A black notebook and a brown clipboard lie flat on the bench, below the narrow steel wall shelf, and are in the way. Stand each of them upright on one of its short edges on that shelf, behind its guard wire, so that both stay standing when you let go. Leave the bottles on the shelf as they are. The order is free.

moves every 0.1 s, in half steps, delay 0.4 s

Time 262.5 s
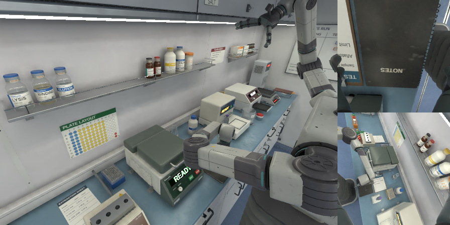C528 R604516473424565490456462582126t500399626i512602629m488602629e704555484 L588693441499600500571501430126t500596630i512405633m488405633e534610369

L499496496
L499494496
hold
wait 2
L507516496i500501501m500501501
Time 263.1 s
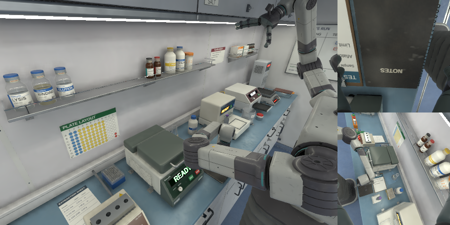C528 R604516473424565490457462582126t500399626i512602629m488602629e704555484 L588693441499600500571501430126t500596630i512405633m488405633e533610369

L514534497t500498502i500503502m500503502
L514538499t500499502i500501501m500501501
L508532500t500498501i500502501m500502501
L503530497i500500499m500500499
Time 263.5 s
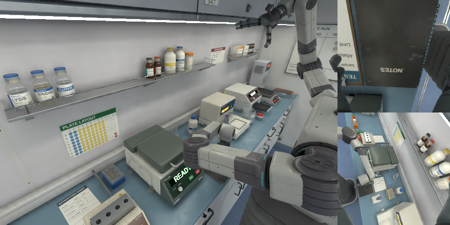C528 R604516473424565490457462582126t500399626i512602629m488602629e704555484 L589694441499600500571501430126t500596630i512405633m488405633e534610369

L501526496
L499514496i500499499m500499499
hold
L500498498
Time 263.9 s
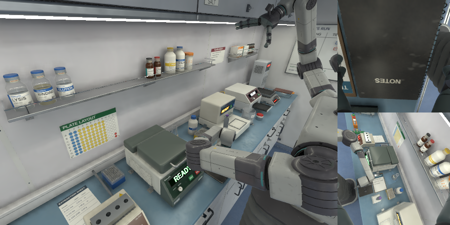C528 R604516473424565490457462582126t500399626i512602629m488602629e704555484 L591702442499600500571501430126t500594632i512407634m488407634e537614370

hold
Li500503503m500503503
Lt500495505i500509507m500509507
Lt500491507i500512508m500512508
Lt500491508i500502501m500502501
Lt500489507
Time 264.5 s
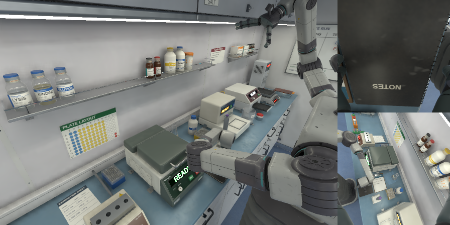C528 R604516473424565490457462582126t500399626i512602629m488602629e704555484 L591704441499600500571501430126t500594632i512407634m488407634e537615370

Lt500489507
Lt500497501i500508505m500508505
Lt500494503i500515508m500515508
Lt500489504i500519509m500519509
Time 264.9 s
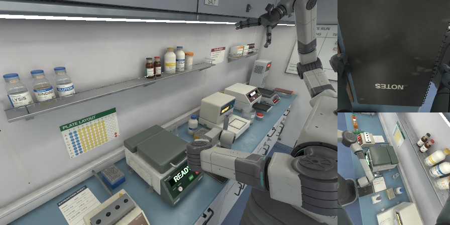C528 R604516473424565490457462582126t500399626i512602629m488602629e704555484 L591704442499600501571501430126t500587638i512413639m488413639e537615370

Lt500487505i500516507m500516507
Lt500485507m500515507
L501500496500500498500
hold
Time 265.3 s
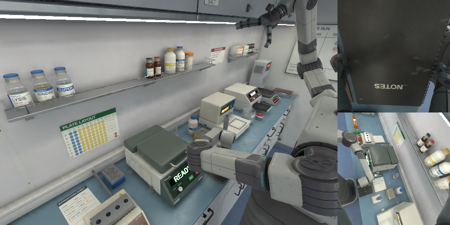C528 R604516473424565490457462582126t500399626i512602629m488602629e704555484 L591704442499600501571501430126t500585640i512414640m488414640e537615370

L501496496
L501472496
L499444496
L498422499504498499500
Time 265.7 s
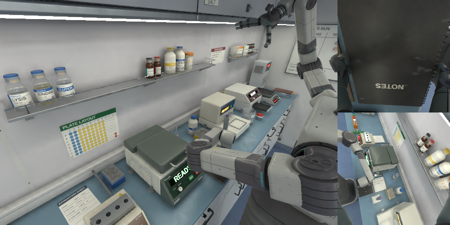C528 R604516473424565490457462582126t500399626i512602629m488602629e704555484 L591704442499600501571502430126t500585640i512416640m488415640e537615370

L495412495506496499500
L490408494508494500500
L488404495510490500500
L484398494514486499500
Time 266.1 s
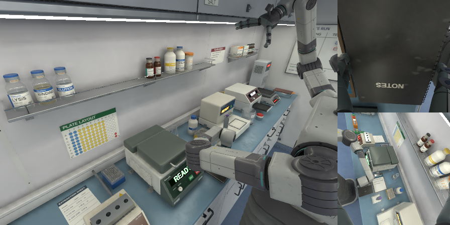C528 R604516473424565490457462582126t500399626i512602629m488602629e704555484 L591699442499600501571501430126t500585640i512416640m488416641e536613370

L479394491520482499500
L473390490525480500500
L469390489527478500500
L462392489527478500500
